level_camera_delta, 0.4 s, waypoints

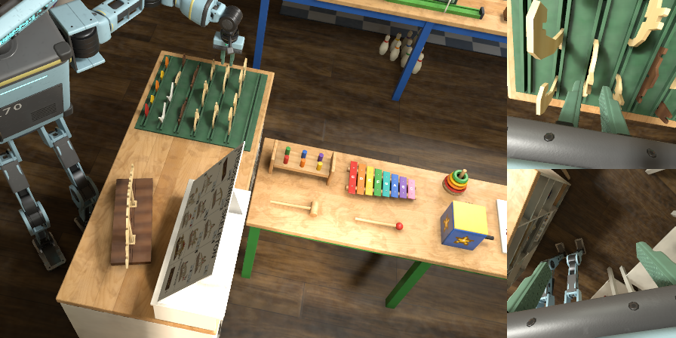R -680 1194 657, 0 100 0, -79 0 -61, 110. L 30 1424 1537, -1 100 1, -98 -1 18, 22. Base. Camera 1567, 8 81 58, 100 -9 0

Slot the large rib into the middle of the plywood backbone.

L502531502499500498500
